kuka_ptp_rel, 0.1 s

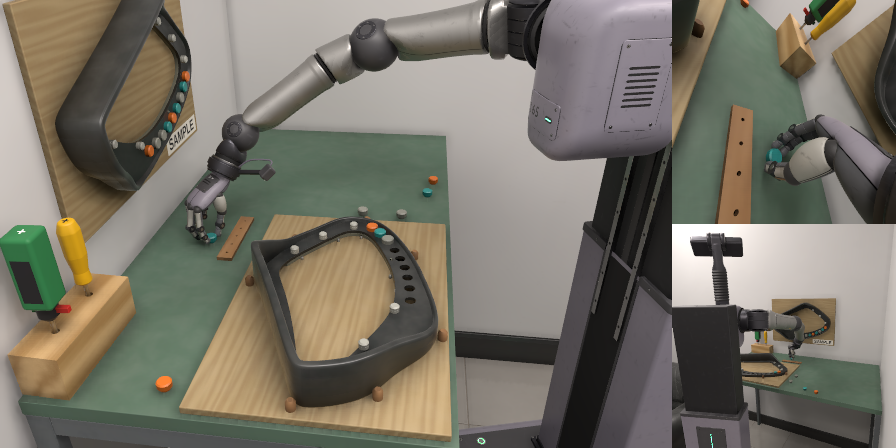R joints 81 36 53 46 -23 -29 -61, 629 -253 17, 0 0 -100, 83 56 0, 16, tips 12 24 105, 20 52 106, 5 52 106, -8 34 55. Torso joints 807. Base. Camera 516 745 583, -11 -86 -49, -99 14 -1

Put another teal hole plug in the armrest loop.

GRIP(0.7)
SET_index({index_x -0.1, index_y -1.2, index_z -0.1})
SET_ring({ring_x 0.0, ring_y 0.0, ring_z -1.2})
